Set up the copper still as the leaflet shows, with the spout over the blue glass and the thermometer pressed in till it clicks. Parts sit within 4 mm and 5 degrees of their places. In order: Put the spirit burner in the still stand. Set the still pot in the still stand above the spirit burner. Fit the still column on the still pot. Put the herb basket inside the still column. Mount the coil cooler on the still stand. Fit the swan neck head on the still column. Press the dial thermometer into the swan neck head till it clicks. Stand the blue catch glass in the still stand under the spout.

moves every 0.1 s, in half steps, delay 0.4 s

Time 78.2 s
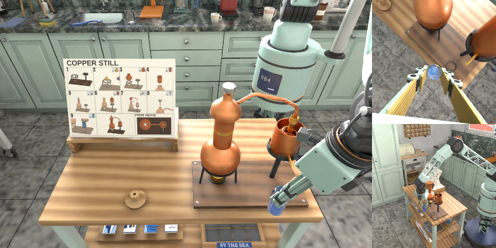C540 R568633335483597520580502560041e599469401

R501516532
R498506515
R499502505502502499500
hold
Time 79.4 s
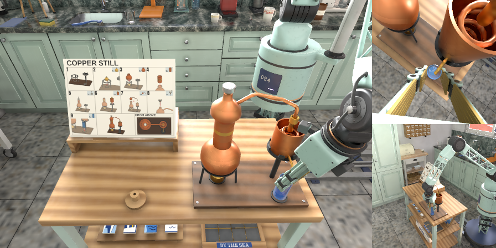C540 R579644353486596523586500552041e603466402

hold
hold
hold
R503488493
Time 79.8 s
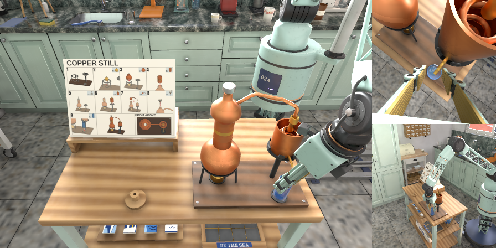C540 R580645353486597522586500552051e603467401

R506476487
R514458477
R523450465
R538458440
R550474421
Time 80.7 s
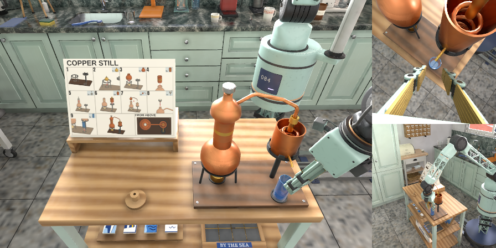C540 R585635345486597521586501552051e608464403

R508492486
hold
R500500500
hold
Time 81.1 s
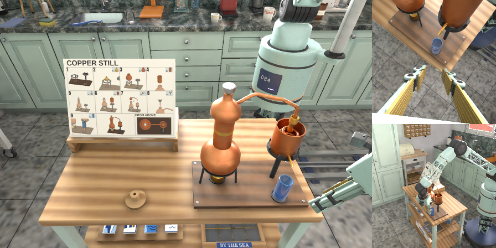C540 R594631329486596524586500552051e614471397

hold
hold
hold
hold
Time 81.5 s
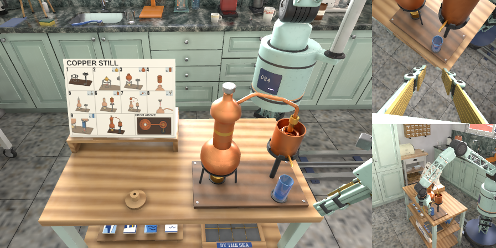C540 R595630328486596523586500552051e615471397

hold
hold
hold
hold
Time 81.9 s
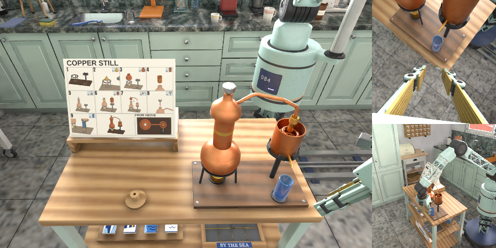C540 R595630328486596523586500552051e615471397

hold
hold
hold
hold
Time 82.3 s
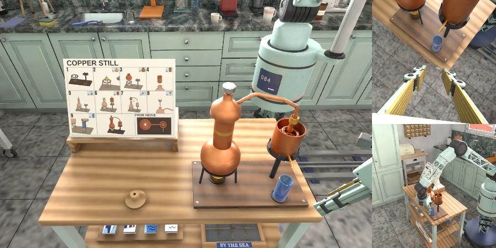C540 R595630328486596523586500552051e615471397

done
